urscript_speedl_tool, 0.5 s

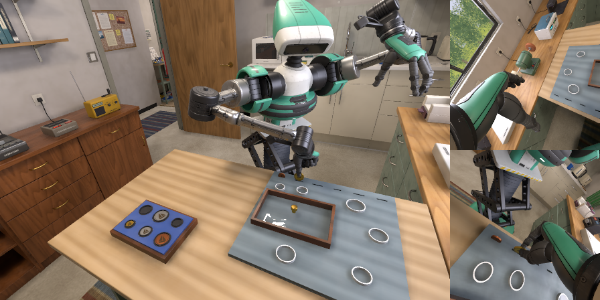R 240 512 691, 0 100 0, 47 0 88, 0, tips 15 41 124, 16 55 125, 6 44 68, -10 40 61, -21 40 55. L 478 201 654, 0 100 0, -40 0 92, 96, tips 15 12 123, 21 -106 124, 4 -106 125, -13 -107 122, -28 -104 102. Base. Camera 564, -4 49 87, 100 8 0

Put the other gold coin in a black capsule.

speedl(in_tool([0.117, -0.102, -0.055, -0.13, -0.22, 0.54]), a=5) # right
rq_move(255) # right
set_thumb([0.000, 0.000, 0.000]) # right
set_index([0.000, 0.000, 0.000]) # right
set_middle([0.000, 0.000, -0.009]) # right
set_ring([0.000, 0.002, -0.005]) # right
set_little([-0.001, 0.003, -0.004]) # right
speedl(in_tool([0.000, 0.000, 0.000, 0.00, 0.00, 0.00]), a=5) # left
rq_move(0) # left
set_thumb([0.000, 0.000, 0.000]) # left
set_index([0.000, 0.000, 0.000]) # left
set_middle([0.000, 0.000, 0.000]) # left
set_ring([0.000, 0.000, 0.000]) # left
set_little([0.000, 0.000, 0.000]) # left
set_base([0.000, 0.000, 0.000])
